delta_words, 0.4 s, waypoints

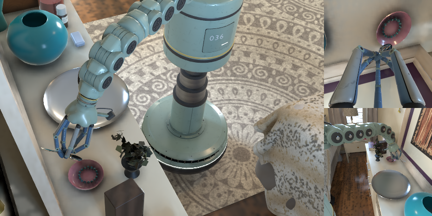R -221 1211 857, -33 89 -32, -53 -45 -72, 0, tips 0 -4 189, -10 3 180, 3 4 190, -6 8 193, -9 -3 193. Camera 1275, 4 75 66, 100 -6 0

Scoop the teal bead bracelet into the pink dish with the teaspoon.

R right 1 up 1 away 4 tipaway 0 open 3t500509497i512496507m493490494r506492496l509503495
